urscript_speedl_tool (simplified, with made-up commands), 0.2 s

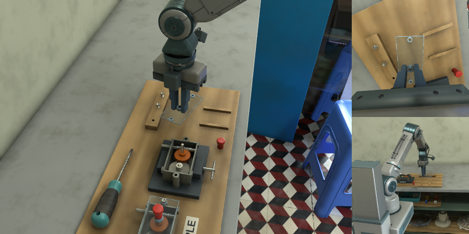R 3 560 665, 0 100 -1, 89 0 -46, 15. Camera 1438, -1 67 74, 100 1 0

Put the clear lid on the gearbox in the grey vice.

speedl(in_tool([-0.020, 0.014, -0.038, 0.03, 0.01, 0.70]), a=5)
rq_move(255)
